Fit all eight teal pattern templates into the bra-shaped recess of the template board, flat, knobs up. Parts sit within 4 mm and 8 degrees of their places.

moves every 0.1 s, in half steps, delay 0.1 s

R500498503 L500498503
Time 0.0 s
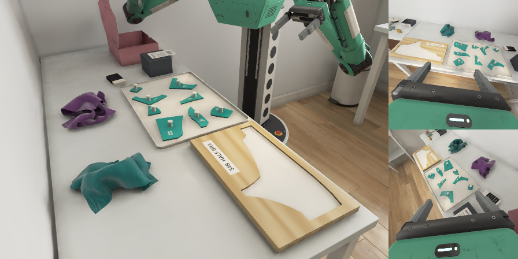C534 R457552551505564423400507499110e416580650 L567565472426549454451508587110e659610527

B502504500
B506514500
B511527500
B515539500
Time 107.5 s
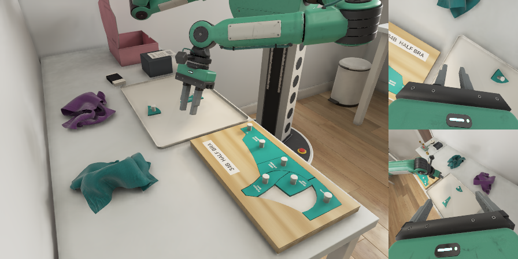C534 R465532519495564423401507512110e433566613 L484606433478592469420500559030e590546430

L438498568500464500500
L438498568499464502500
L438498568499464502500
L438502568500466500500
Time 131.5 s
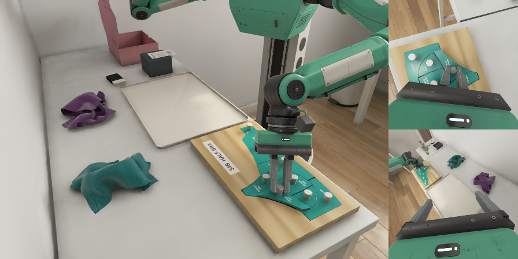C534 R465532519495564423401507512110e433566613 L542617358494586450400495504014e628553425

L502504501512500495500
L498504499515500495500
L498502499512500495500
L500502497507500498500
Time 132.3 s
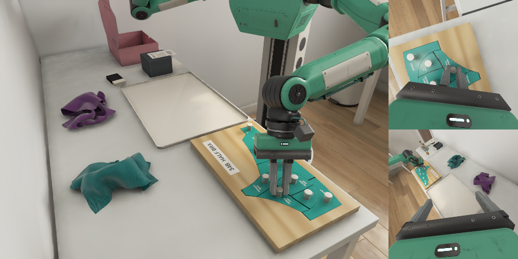C534 R465532519495564423401507512110e433566613 L542618357497592460400499504014e623553425

hold
L502502501500500500500
hold
L500496503
hold
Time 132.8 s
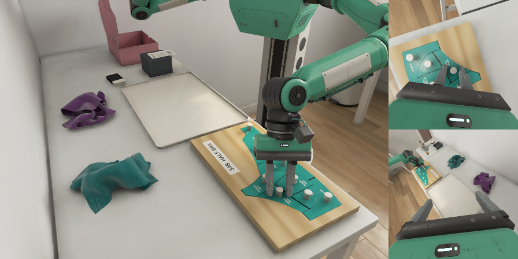C534 R465532519495564423401507512110e433566613 L541618357497592460400499505030e623553425

hold
hold
L502476501
L502450501
L502426504
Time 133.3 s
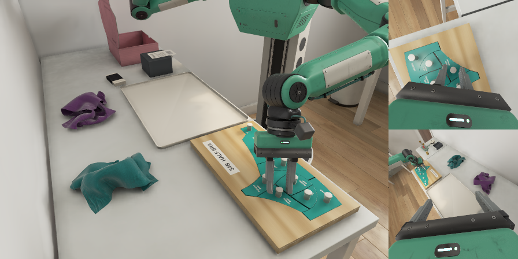C534 R465532519495564423401507512110e433566613 L542613357497592460400499505030e624551425

L503412505
L506404511
L510408519
L518420537e527464499
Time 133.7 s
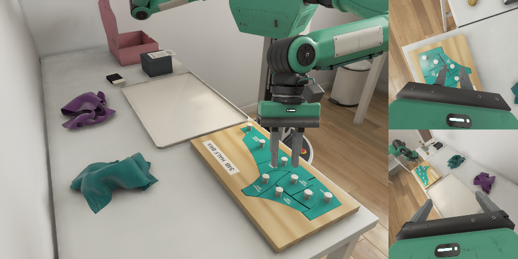C534 R465532519495564423401507512110e433566613 L543592361497592460400498505030e627544424

L528440553
L534466561
L534488561
L528500553
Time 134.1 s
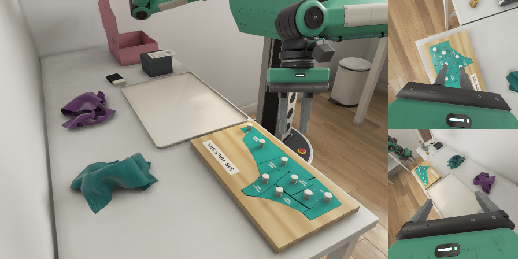C534 R465532519495564423401507512110e433566613 L550585373497591460400498505030e638540425

L520502541
L512500523
hold
hold
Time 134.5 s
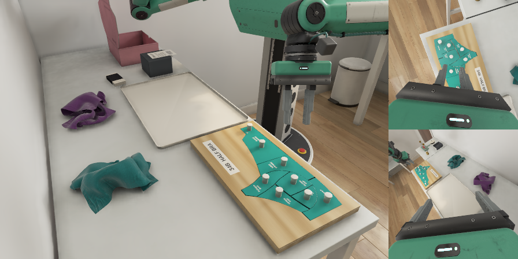C534 R465532519495564423401507512110e433566613 L552586377497592460400498504030e642540426

hold
hold
L500498503
hold
L500500503
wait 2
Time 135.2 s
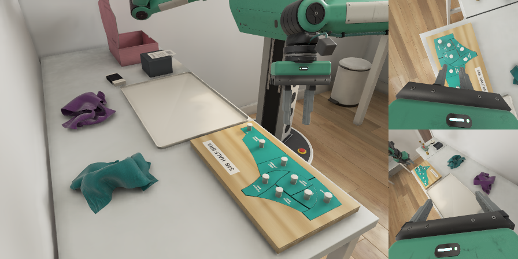C534 R465532519495564423401507512110e433566613 L551586377497592460400498504030e642540426

hold
hold
hold
hold
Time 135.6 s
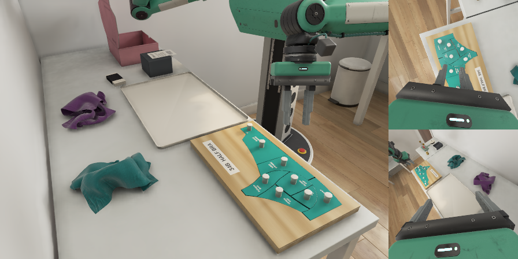C534 R465532519495564423401507512110e433566613 L551586377497592460400498504030e642540426

hold
hold
hold
hold
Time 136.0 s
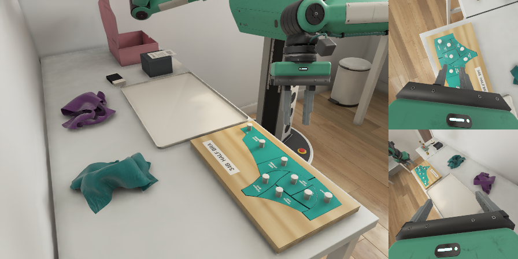C534 R465532519495564423401507512110e433566613 L551586377497592460400498504030e642540426

done
